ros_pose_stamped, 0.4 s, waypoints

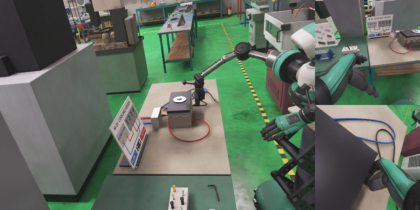R 530 -492 48, 13 32 -94, -24 -91 -34, 5, tips 14 38 124, 24 60 124, 5 56 125, -10 41 58, -21 41 53. L 365 252 262, -1 -51 -86, -100 3 -1, 96, tips 15 12 123, 21 -106 124, 4 -106 125, -13 -107 122, -28 -104 102. Base. Camera 868 1049 880, -3 -89 -45, -98 10 -14
right_pose: {position: {x: 0.5295, y: -0.4918, z: 0.0477}, orientation: {x: -0.976, y: 0.130, z: -0.044, w: 0.168}}
right_gripper: {position: 0.0052}
right_thumb: {thumb_x: 0.0139, thumb_y: 0.0375, thumb_z: 0.1235}
right_index: {index_x: 0.0237, index_y: 0.0596, index_z: 0.1241}
right_middle: {middle_x: 0.0052, middle_y: 0.0558, middle_z: 0.1254}
right_ring: {ring_x: -0.0098, ring_y: 0.0413, ring_z: 0.0583}
right_little: {little_x: -0.0214, little_y: 0.0408, little_z: 0.0528}
left_pose: {position: {x: 0.3652, y: 0.2523, z: 0.2616}, orientation: {x: 0.669, y: -0.694, z: 0.188, w: 0.188}}
left_gripper: {position: 0.0960}
left_thumb: {thumb_x: 0.0150, thumb_y: 0.0121, thumb_z: 0.1231}
left_index: {index_x: 0.0211, index_y: -0.1057, index_z: 0.1242}
left_middle: {middle_x: 0.0040, middle_y: -0.1062, middle_z: 0.1253}
left_ring: {ring_x: -0.0125, ring_y: -0.1069, ring_z: 0.1215}
left_little: {little_x: -0.0281, little_y: -0.1044, little_z: 0.1022}
base: {forward: 0.0000, left: 0.0000, turn_left: 0.000}

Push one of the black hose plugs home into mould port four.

right_pose: {position: {x: 0.5437, y: -0.4940, z: 0.0494}, orientation: {x: -0.976, y: 0.134, z: -0.051, w: 0.164}}
right_gripper: {position: 0.0000}
right_thumb: {thumb_x: 0.0215, thumb_y: 0.0800, thumb_z: 0.0980}
right_index: {index_x: 0.0204, index_y: 0.0409, index_z: 0.1153}
right_middle: {middle_x: 0.0043, middle_y: 0.0332, middle_z: 0.1116}
right_ring: {ring_x: -0.0108, ring_y: 0.0428, ring_z: 0.0554}
right_little: {little_x: -0.0212, little_y: 0.0413, little_z: 0.0515}
left_pose: {position: {x: 0.3688, y: 0.2511, z: 0.2611}, orientation: {x: 0.670, y: -0.694, z: 0.184, w: 0.190}}
base: {forward: 0.0000, left: 0.0003, turn_left: 0.001}
